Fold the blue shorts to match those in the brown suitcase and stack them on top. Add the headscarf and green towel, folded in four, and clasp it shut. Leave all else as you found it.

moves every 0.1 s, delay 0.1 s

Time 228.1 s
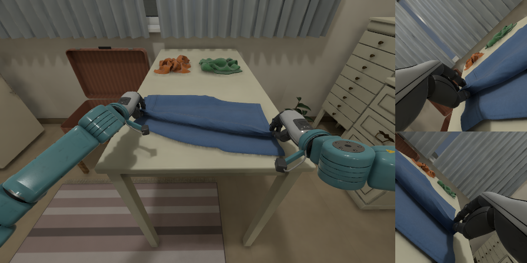C541 R558584346500582557499443582000t517543623i522556626m504551623e625543269 L449586375500582557501557418000t519457622i524440626m503444624e404580273 E495541

hold
hold
hold
R500499499t503530483i497475488m501493496 L500499500t501471484i496524489m501510495
R500498499t501517493i498485494m501498499 L500498499t498485493i497515494m501505497
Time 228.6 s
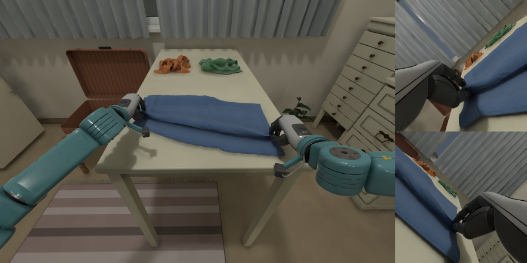C541 R558587345500582557499443582000t517543623i522556626m504551623e625544269 L449587375500582557501557418000t519457622i524440626m503444624e403580273 E495541

R501498499t499498500i499499499m501506502 L500497499t497503500i498504498m501498500
R501498499500499501500t498494502i499501500m500506502 L499498499t497509502i499500500m501496501
R500498499t498487501i499507499m500512501 L499498499501499500500t496513502i499497500m500493501
R500497499t498491501i500503500m500505501 L500498499
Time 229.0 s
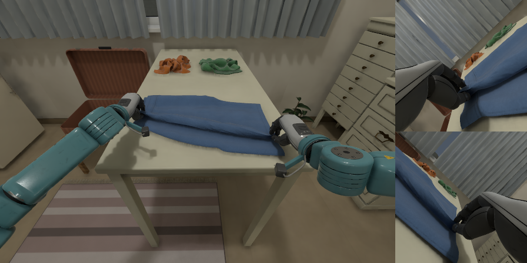C541 R559586345499582557499443582003t516539624i521557626m504556625e625544268 L448586374499582557501557418008t516463624i521440625m504441625e403580272 E495541

R500498499t499490500i500507500m500507500 L501498499500500500500t498511501i500494500m500494500
R500498498t500498500i500502500m500501500 L501497499t500502500i500498500m500499500
R499498498t500495500i500506500m500506500 L500497499t501503500i500495500m500496500
R499498499t500499500i500502500m500502500 L500498498t501500500i500498500m500498500
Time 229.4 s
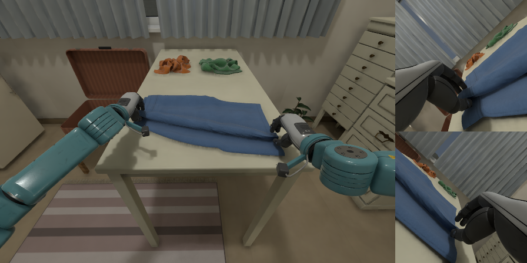C541 R559585344499582557499443582019t515529624i521563625m504563625e625544267 L449585374499582557501557418023t514473625i521435625m504435625e403580273 E495541

R500498499t500494500i500506500m500506500 L500498498t500504500i500495500m500495500
R500498499t500498500i500502500m500502500 Lt500501500i500498500m500498500
R500498499t500494500i500506500m500506500 L500498499t500505500i500495500m500495500
R500498499t500498500i500502500m500502500 L500498499t500501500i500499500m500499500
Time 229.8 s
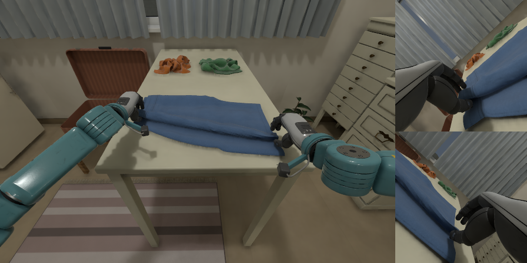C541 R559584344499582557499443582028t515525624i521568625m504568625e626543267 L449584373499582557501557418029t515475625i521431625m504431625e403580273 E495541

R500498499t500493500i500506500m500506500 L500498499t500506500i500494500m500494500
R500498499 L500498499
Ri500504500m500504500
hold
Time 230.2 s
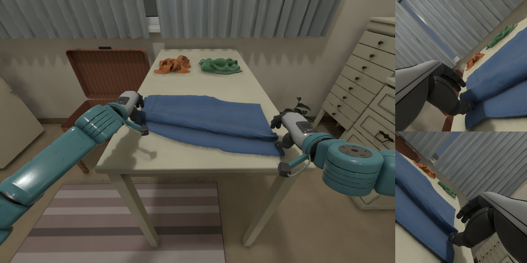C541 R559583343499582557499443582040t515519624i521574625m504574625e626543267 L449583373499582557501557418039t515480625i521426625m504426626e403580272 E495541

hold
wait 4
R500498500499500500500 L500498500i500501500m500501500
R499490501494501499500t500495500i500505500m500505500 L501491499495500500500t500505500i500495500m500495500
R498480502488501499500t500498500i500502500m500502500 L502483497491500500500t500502500i500498500m500498500
